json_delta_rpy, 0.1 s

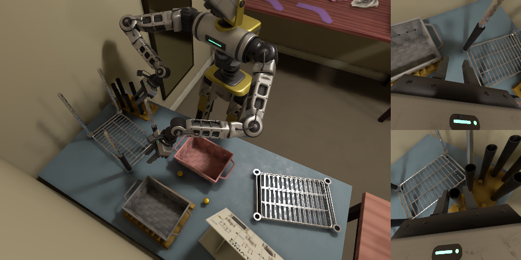R 447 -238 135, 72 -32 -61, -41 -91 -1, 33. L 627 87 158, 62 -31 -72, -45 -89 0, 33. Base. Camera 791 542 986, -40 -40 -82, -69 73 -2

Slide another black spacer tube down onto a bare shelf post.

{"right": {"position": {"x": 0.0, "y": 0.1, "z": -0.1}, "rotation": {"roll": -0.5, "pitch": -0.3, "yaw": 0.0}, "grip": 0.18}}
